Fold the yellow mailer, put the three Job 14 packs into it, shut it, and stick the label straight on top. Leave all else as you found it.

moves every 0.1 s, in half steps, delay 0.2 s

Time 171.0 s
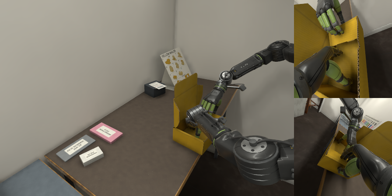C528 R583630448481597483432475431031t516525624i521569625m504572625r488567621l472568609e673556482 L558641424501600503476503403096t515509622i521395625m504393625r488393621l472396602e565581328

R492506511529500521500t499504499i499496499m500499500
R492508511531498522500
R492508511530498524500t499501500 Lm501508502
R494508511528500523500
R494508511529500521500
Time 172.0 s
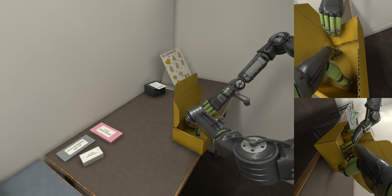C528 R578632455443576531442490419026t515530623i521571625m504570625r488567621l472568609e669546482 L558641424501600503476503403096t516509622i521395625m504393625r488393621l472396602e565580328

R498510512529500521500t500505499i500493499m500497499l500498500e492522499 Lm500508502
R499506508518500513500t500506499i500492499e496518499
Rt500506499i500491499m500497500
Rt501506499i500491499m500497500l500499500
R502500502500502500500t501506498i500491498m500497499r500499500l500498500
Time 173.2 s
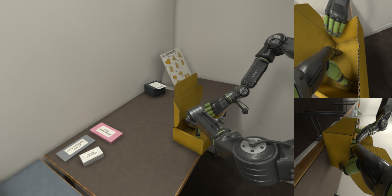C528 R577633457433561543443497418013t516537622i521567626m504563624r488564621l472562609e667548481 L558641424501600503475503403096t516509622i521395625m504393625r488393621l472396602e565581328

Rt501515494i499484495m500495498
Rt501516494i499483495r500498500
Rt501517494i500482495r500498500l500499500
Rt502518493m500495498
Rt502519492i500481494m500494498r500498500
hold
Rt502521491i499480493r500498499
hold
Rt502523490i499479493m501493498r500498499
hold
Rt502525488i499478492m500493497
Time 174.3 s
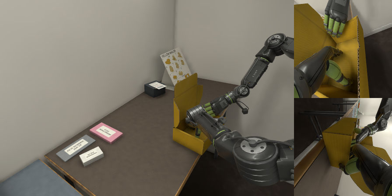C528 R577633457433561543443497418012t516538622i521567626m504562624r488560620l473560609e667548481 L558641424501600503475503403096t516509622i521395625m504393625r488393621l472396602e565581328

hold
Rt502526487i498477492m500492497r500499500
Rt502527486i498476491
hold
Rt503528485i500475491m501491496r500498500
hold
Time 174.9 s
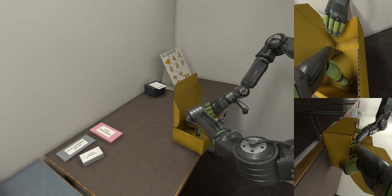C528 R577633458433561543443497418011t516538622i521566626m505562624r488557620l473560609e667548481 L558641424501600503475503403096t515509622i521395625m504394625r488393621l472396602e565581328

Rt503530484i500474490m501490496
hold
Rt503532482i498473489r500498499
hold
Lt501499501
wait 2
Rm500489495 L502520488492500501500
hold
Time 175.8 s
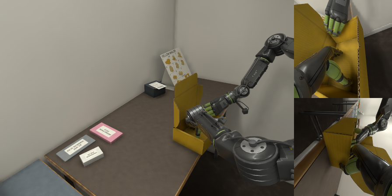C528 R577633458434561543443497418010t516539622i515565625m504562624r487557620l473560609e667548481 L558641425501600503475503403096t516510623i521395625m504394625r488393621l472396602e565581328

hold
Lt501499500
hold
Rt502531482i505474489 Lm501508502
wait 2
Ri499475491m501491496r500499500
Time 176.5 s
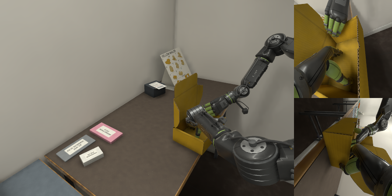C528 R577633458433560544443497418010t517538622i521565625m503561624r487557620l473560609e667548481 L558641424500600503475503403096t516509623i521395625m504394625r488393621l472396602e565581328

hold
hold
Rt499531483i501474490m501490496r501498500
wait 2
Ri504473489r500497499
hold
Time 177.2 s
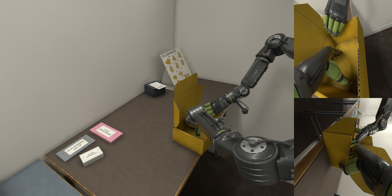C528 R577633458433561543443497418009t516539622i515565625m503561624r488557621l473560609e667548481 L558641424500600503475503403096t516509622i521395625m504394625r488393621l472396602e565581328

hold
hold
Rt499531483m502490495
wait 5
Lt502499500
Rt498531484
hold
R500500500495502503500
R500500502493502507500e528528505 Le505504505
R502498502493500507500 L502520490
R502498502495500507500e528528503
R500496502495502507500
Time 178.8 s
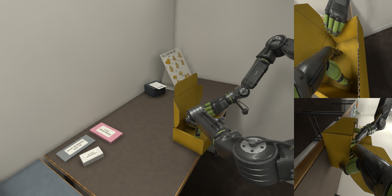C528 R577633458431560541443491418010t515538622i516564625m504561624r487557621l473560609e671552482 L558641425500600503475503403096t516509622i521395625m504393625r488393621l472396602e565581328

R500496502495502505500e524522502
Rt498531483r501495498
hold
hold
hold
